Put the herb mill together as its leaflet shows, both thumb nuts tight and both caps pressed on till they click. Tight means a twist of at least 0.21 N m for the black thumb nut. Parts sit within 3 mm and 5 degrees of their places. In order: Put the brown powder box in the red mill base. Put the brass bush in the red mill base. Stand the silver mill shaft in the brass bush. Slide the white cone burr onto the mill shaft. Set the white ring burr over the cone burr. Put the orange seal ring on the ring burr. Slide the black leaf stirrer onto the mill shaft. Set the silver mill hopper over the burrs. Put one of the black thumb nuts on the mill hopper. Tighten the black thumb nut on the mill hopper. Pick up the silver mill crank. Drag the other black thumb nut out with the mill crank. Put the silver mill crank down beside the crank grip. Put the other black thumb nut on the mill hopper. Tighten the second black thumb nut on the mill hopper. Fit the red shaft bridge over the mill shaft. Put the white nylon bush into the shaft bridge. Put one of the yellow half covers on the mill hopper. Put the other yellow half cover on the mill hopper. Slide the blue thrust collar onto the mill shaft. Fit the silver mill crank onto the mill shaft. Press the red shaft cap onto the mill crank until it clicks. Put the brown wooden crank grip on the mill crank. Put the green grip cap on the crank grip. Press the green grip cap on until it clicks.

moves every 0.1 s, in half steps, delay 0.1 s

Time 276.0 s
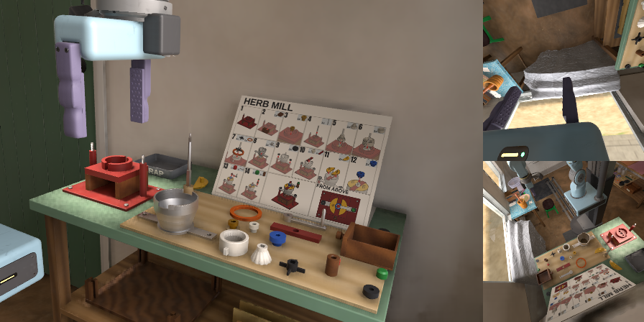C518 R476521350500600500544500590072e398444357

hold
B500500503
B500500512
B500500524
B500500536
B500500546
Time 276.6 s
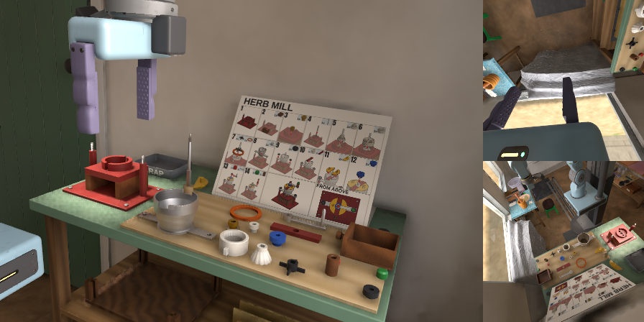C518 R477521356500600500539500592072e399444358

B500500555
B500500562
B500500569
B500500573
B500500575
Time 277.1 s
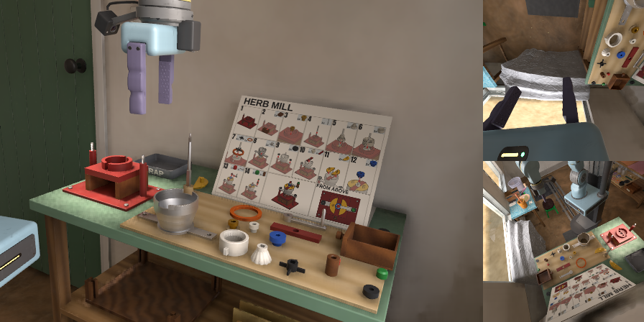C518 R477521384500600500517500599072e401444367

B500500576
B500500576
B500500572
B500500566
B500500561
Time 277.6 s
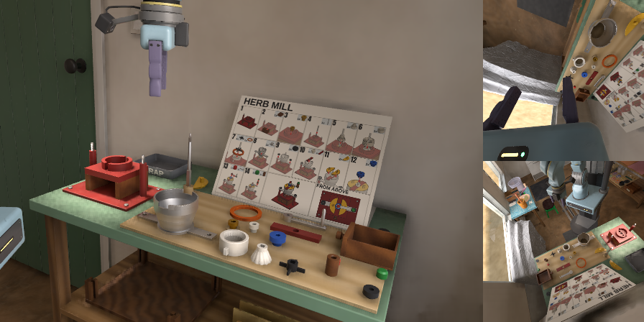C518 R469521417500600500489500599072e400444379

B500500552
B500500542
B500500531
B500500520
B500500509
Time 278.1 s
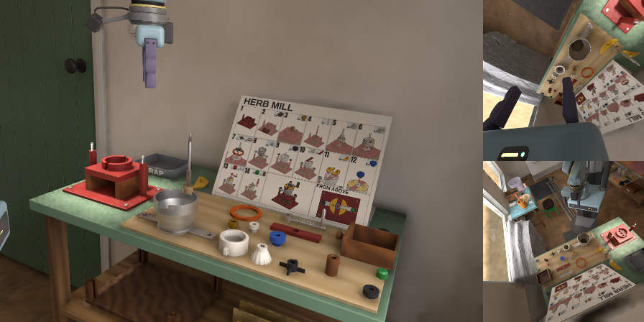C518 R460521434500600500472500596072e398444387

hold
hold
R512506499500490503500 B500500500
R529512499498480504500
R548522498496466508500
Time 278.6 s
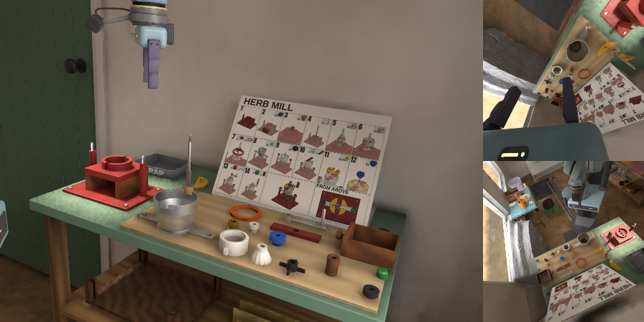C518 R460522435499600500469500595072e399444388

R562530497494454512500
R577538494491446511500
R583542495491442511460
R583544495490440510460
R586548492487438509460
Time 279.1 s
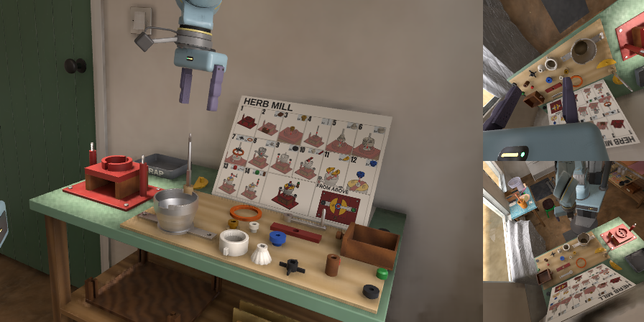C518 R480531434491599490427500568067e419453393

R584550493486438508460
R585552495486440508464
R587554494486440505500
R589556493485440503500
R590558494484438499500
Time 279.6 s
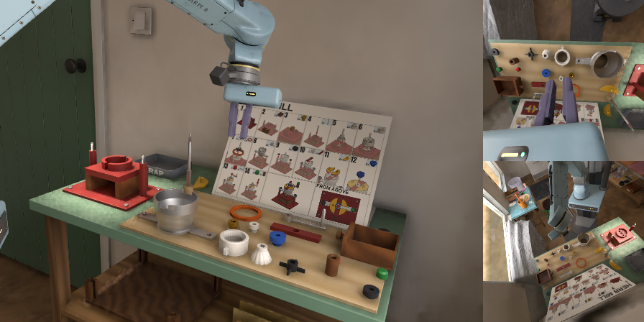C518 R504546432495596473401499517012e441470400

R591560496485438496500
R589560497485440496500
R591564496485440493500
R592568498486438491500
R592568498486436491500
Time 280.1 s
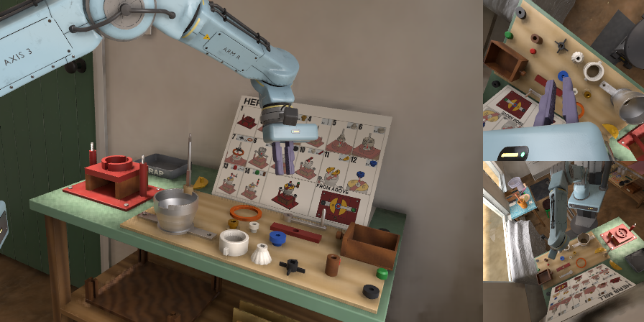C518 R529563431517591462408500460012e454489407

R593572499487438489500
R590572499489440488500
R582566500492446489500
R570556501493452490500
R551540502496466491500
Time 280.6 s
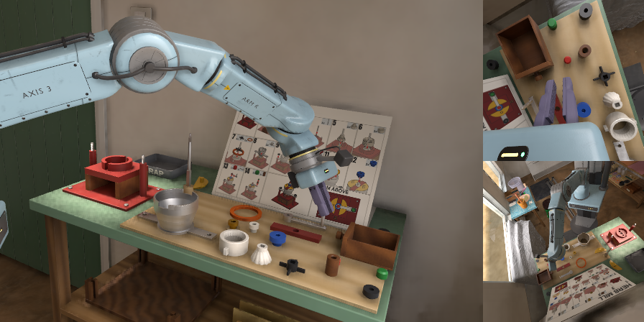C518 R550581430542585467439500421012e464508407

R532526504498478494500
R515512504499488496500
R506502501
hold
hold
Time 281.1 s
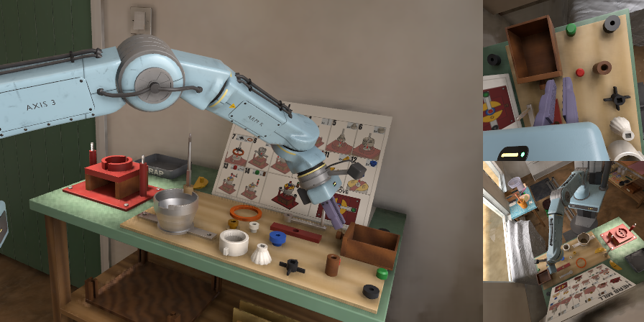C518 R558587430551582474455500411012e466514406

hold
hold
hold
R500500503
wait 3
R511506495
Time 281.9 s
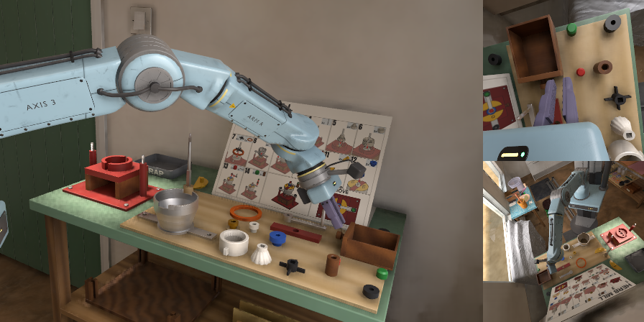C518 R558587431551582474455500411012e466514406

R525514490
R537524486
R539528486
R530532491500498500500
R516532495
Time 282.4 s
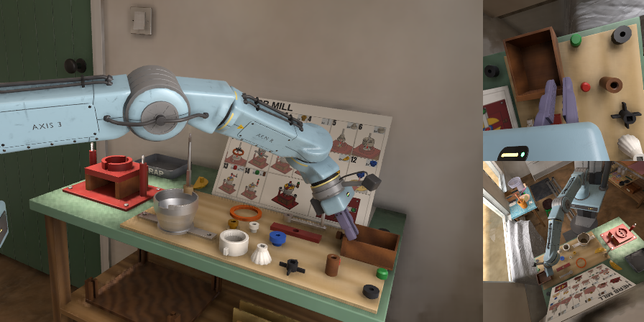C518 R566592428551582474455500411012e469526407

R506524501
R502516503
R502508503
hold
R498504501500500500488
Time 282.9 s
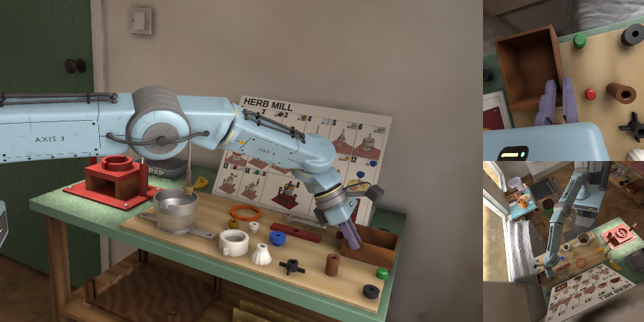C518 R568597428551582474455500411012e470534408

hold
hold
R500504500
hold
hold
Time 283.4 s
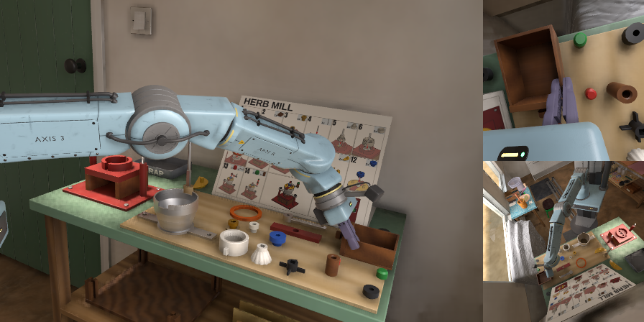C518 R567597428552582474455500411003e469534408

R500486500
R500466500
R499440498
R500430497
R502438499
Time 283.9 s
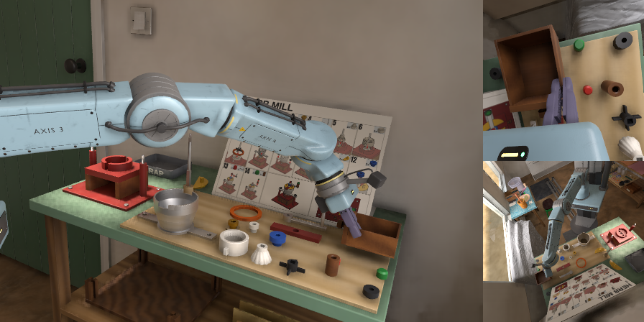C518 R567588428552582474455500410003e469529407

R500458500
R498478501
hold
R501500502
hold
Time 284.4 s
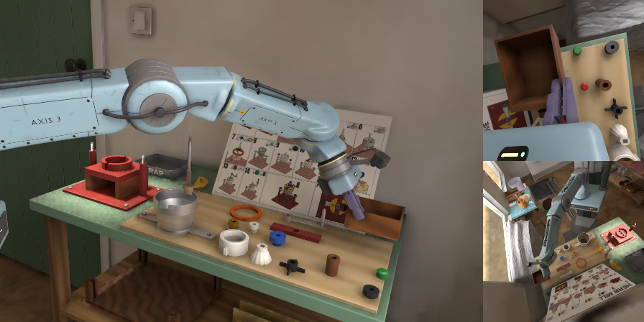C518 R567580428551582474455500411003e468523407

hold
B499499500
B494493500
B483482500
B473471500
B467464500
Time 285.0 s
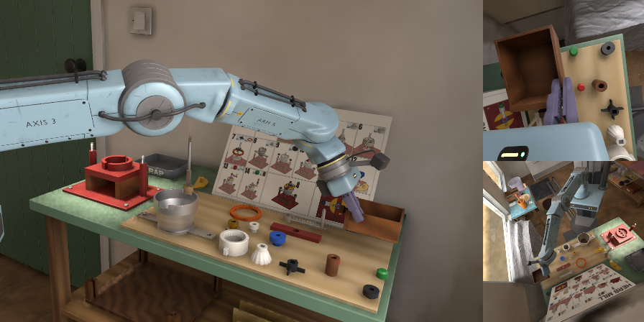C518 R565581424551582474455500411003e466524403

B467465500
B472470500
B482480500
R501502502 B493492500
hold
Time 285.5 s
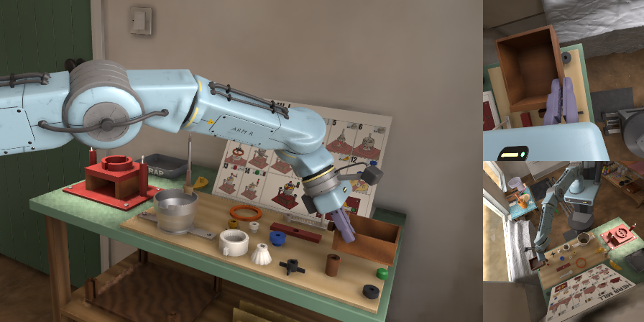C518 R555580403552582474455500411003e456524382

hold
hold
hold
R497500500500502500500
R488496501500510500500
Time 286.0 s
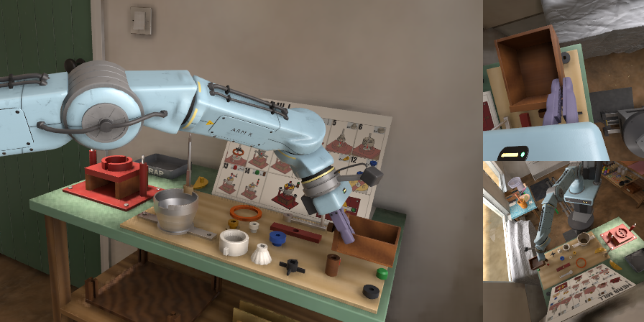C518 R555580403551582474455500411003e456524382

R474494502500522500500
R457490502500538500500
R442488502500552500500
R433488506500558500500
R430486509499562498500
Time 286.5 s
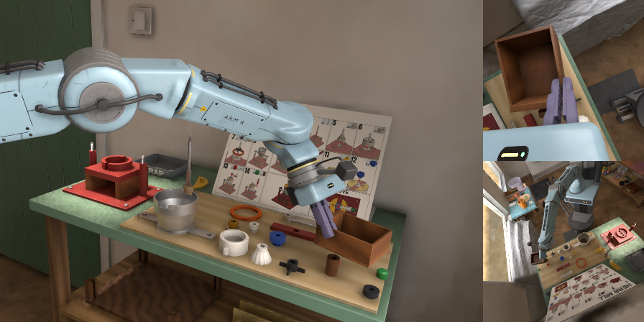C518 R545578404540582459429500430003e453519387

R430486509499564498500
R430490509500564500500
R431492510501564502500
R432492512500564500500
R433492514498564501500
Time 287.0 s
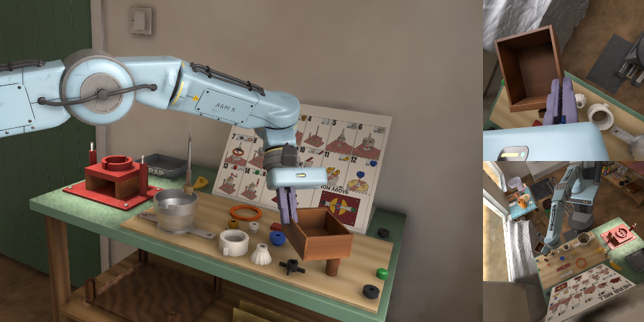C518 R526575406511582444402501482003e450520396

R432492515500564500500
R433494516501564502500
R436492517501564502500
R437496519500564500500
R438496520500564500500
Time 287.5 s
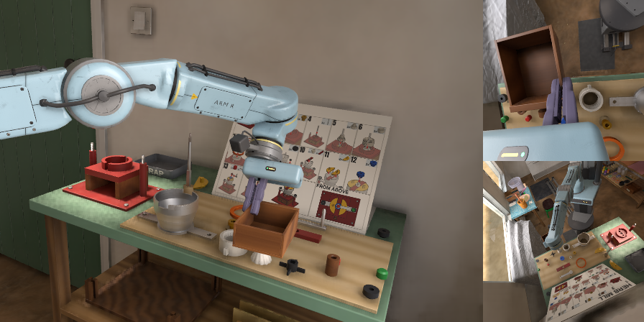C518 R508573410477582448409501541003e449522399

R439496522501564502500
R442498522500562503500e499462478
R444496521498562501500
R446496521500564500500
R449498525502562499500
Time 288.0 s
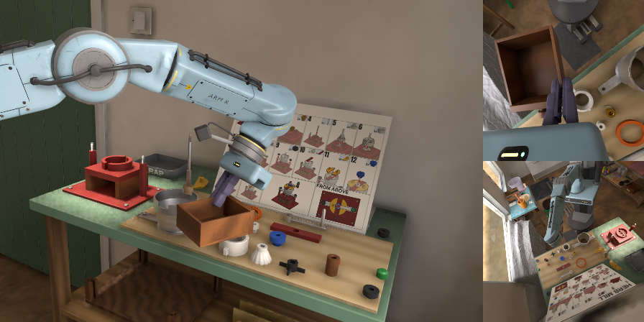C518 R492572416451582469448501585003e448512395

R450500526500562500500
R451500528501564502500
R454500528503564500500
R456500527502564499500
R457500529500562500500
